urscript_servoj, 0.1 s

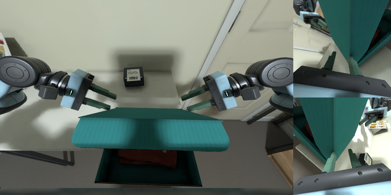R joints 100 64 -57 122 118 -61 -106, 442 -145 153, 0 81 -59, 40 55 74, 39. L joints 104 62 -60 123 116 -58 -103, 443 127 160, 2 -80 -60, -39 54 -75, 38. Torso joints 275. Base. Head 0 49. Camera 231 0 423, 66 0 -75, 0 -100 0
servoj([1.7411, 1.1097, -0.9911, 2.1336, 2.0619, -1.0592, -1.8574]) # right
rq_move(165) # right
servoj([1.8132, 1.0804, -1.0533, 2.1544, 2.0200, -1.0153, -1.7956]) # left
rq_move(166) # left
set_torso([0.275])
set_base([0.000, 0.000, 0.0000])
set_head([-0.0004, 0.8500])

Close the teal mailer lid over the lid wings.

servoj([1.7430, 1.1056, -0.9864, 2.1230, 2.0669, -1.0618, -1.8604]) # right
rq_move(166) # right
servoj([1.8191, 1.0724, -1.0523, 2.1439, 2.0204, -1.0267, -1.7940]) # left
rq_move(163) # left
set_base([0.000, 0.000, -0.0001])
